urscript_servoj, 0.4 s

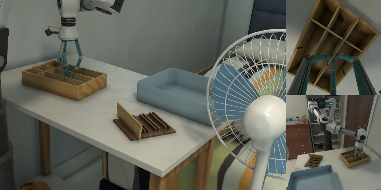R joints 66 1 -83 50 -113 80 -127, 570 100 52, -2 -2 -100, 100 -5 -1, 1, tips 0 -10 199, 4 2 198, -6 2 198. Torso joints 473. Camera -721 -772 606, 86 35 -38, 40 -91 7
servoj([1.1452, 0.0259, -1.4546, 0.8752, -1.9724, 1.3995, -2.2234])
rq_move(254)
set_thumb([0.000, -0.010, 0.199])
set_index([0.004, 0.002, 0.198])
set_middle([-0.006, 0.002, 0.198])
set_torso([0.473])

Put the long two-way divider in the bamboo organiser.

servoj([1.1444, 0.0212, -1.4542, 0.8620, -1.9722, 1.3948, -2.2315])
rq_move(253)
set_thumb([0.000, -0.011, 0.199])
set_index([0.005, 0.002, 0.198])
set_middle([-0.007, 0.002, 0.198])
